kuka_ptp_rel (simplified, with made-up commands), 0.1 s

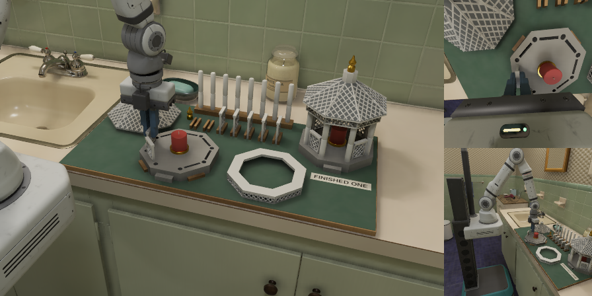R joints 20 29 132 1 19 -24, 420 -127 873, 0 1 -100, 5 -100 -1, 7. Torso joints 535. Base. Camera -342 -560 1413, 78 27 -56, 34 -94 2

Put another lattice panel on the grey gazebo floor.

PTP_REL {A1 0.03, A2 -0.03, A3 0.04, A4 0.02, A5 -0.02, A6 -0.05}
GRIP(23.5)
